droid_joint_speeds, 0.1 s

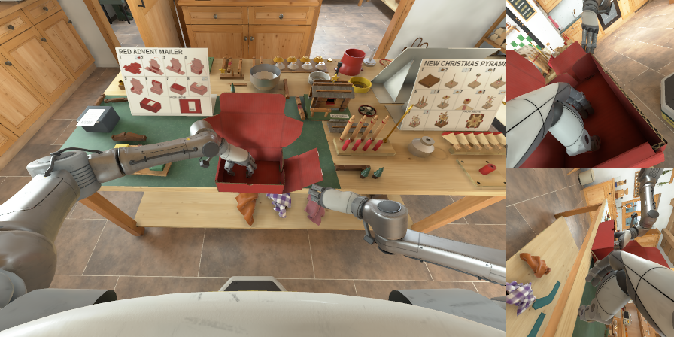R joints 8 70 -62 120 -33 -18 28, 461 -263 791, 68 -11 -73, 20 98 4, 49, tips 13 18 134, 25 83 135, 6 84 135, -11 84 131. L joints 49 40 -68 101 77 -49 -28, 563 49 778, 0 0 -100, -3 100 0, 42, tips 14 -21 133, 25 -80 135, 7 -80 134, -11 -82 131. Torso joints 740. Base. Head 0 54. Camera 121 -2 1429, 58 0 -81, 0 -100 0

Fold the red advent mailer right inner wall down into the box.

[0.48, 0.20, -0.30, 0.26, 0.36, 0.14, 0.18, 0.53, 0.000, 0.000, 0.000, 0.000, 0.000, 0.000, 0.000, 0.000, 0.000, 0.000, 0.000, 0.000, 0.00, 0.00, 0.00, -0.01, 0.00, 0.00, -0.01, 0.74, 0.000, 0.000, 0.000, 0.000, 0.000, 0.000, 0.000, 0.000, 0.000, 0.000, 0.000, 0.000, 0.004, 0.000, 0.000, 0.00, 0.00, 0.00]
